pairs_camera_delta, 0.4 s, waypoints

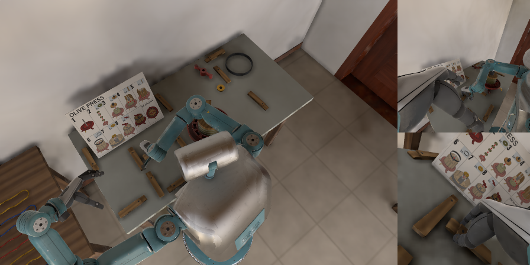R -267 111 1435, -1 44 90, -62 -71 34, 13, tips 15 26 125, 15 65 126, 7 44 69. L -346 201 945, 69 20 69, 16 89 -42, 96, tips 15 12 123, 21 -106 124, 4 -106 125. Base. Camera 2107, 1 -43 -90

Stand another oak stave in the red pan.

R: position x=+15 y=-31 z=-38 grip=-13 thumb thumb_x=+0 thumb_y=+6 thumb_z=-1 index index_x=+1 index_y=-6 index_z=-1 middle middle_x=+0 middle_y=+0 middle_z=-2 | L: position x=+0 y=+0 z=+0
